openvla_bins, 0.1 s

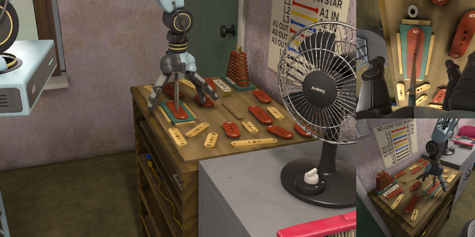R -2 -59 1507, 0 90 43, 96 -12 27, 152, tips 0 -92 176, 30 124 157, 0 90 178, -30 124 157. Camera 642, -1 -91 -42

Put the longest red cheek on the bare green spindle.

133 124 121 128 121 124 255 128 129 128 128 128 128 128 128 128 128 128 128
